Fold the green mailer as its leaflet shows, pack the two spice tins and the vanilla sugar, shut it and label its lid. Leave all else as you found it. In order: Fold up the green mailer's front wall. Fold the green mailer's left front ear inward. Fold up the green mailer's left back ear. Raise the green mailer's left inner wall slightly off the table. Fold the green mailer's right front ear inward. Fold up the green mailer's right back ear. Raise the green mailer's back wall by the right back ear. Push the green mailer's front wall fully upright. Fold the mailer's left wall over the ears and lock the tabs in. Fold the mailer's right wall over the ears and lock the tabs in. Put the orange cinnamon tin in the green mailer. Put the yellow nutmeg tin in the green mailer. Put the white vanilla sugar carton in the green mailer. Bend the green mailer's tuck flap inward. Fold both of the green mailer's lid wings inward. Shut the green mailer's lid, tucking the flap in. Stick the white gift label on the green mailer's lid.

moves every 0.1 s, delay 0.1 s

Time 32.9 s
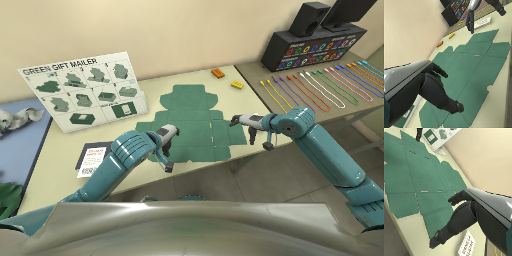C557 R553621322502600502438499578096t515488623i521606624m504606625e612590246 L480615306505600507464508407053t515499624i516405625m506457574e418606246 E500557

R466499515501481500500 L478507502502511499500t500489501i500512501m500500498
R466498515501481500500 L478507502502511499500t500498499i500503499m501500500
R465498515501481500500 L478507502502510499500t500498496i500502496m500500501
R465499515500482500500 L478506503502510499500t500499492i500501492m500500501
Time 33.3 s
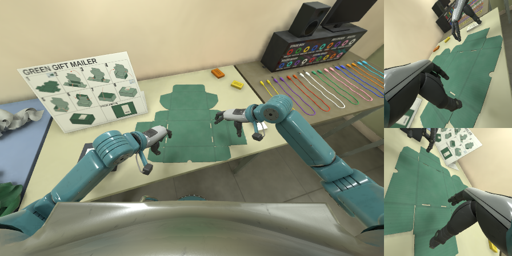C557 R539620328501600503419499558096t515488623i521606624m504606625e604591260 L471618307507599509450511414044t516493624i516413625m507456574e402600242 E500557

R466499515500482500500 L478506503502511499500i499503492
R466498515501482500500 L478506502502511499500t499497493i499504492
R466498515501481500500 L478507502502510499500t500495491i500504492
R466499515501481500500 L479507502502510499500t500495498i501504500m500500499
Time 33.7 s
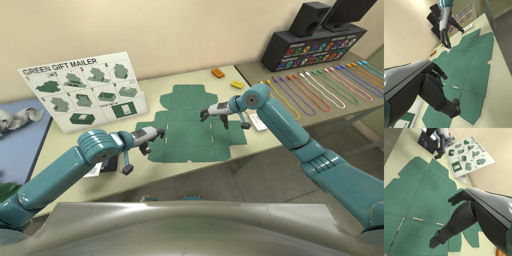C557 R524620334501600504406499534096t515488623i521606624m504606625e593590273 L462621307510599510437514423039t515490615i515417615m506456574e389590238 E500557

R467499515501481500500 L481506502502511499500t500499498i500500499m500500499
R468500514501482500500t500501500i500499500m500498500 L484508501502511499500t500497497i500502498m499500500
R473505512500486500500t500504501i500498501m500499500 L487520501501507499500t500492497i501508496m500500499
R480511509500490500500t500501500i500497501m500499500 L489535501t500501499i500500499m500500501
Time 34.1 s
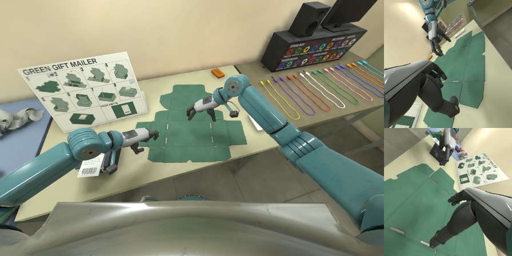C557 R511620340500600505400500508096t515489623i521605625m504605625e581586284 L455624308513598512427517434032t516486611i516421612m506456574e380580237 E500557

R489518505500494500500t500502501m500497500 L494530501t500501500i500499500
R496523502t500504501i500497501m500498500 L498514500t500495500i500504499m500500498
R499524500i500496500m500495500 Lt500499496i500501496m501500500
R501524500t500505501i500498500m500499500 Lt500498499i500502499m500500499
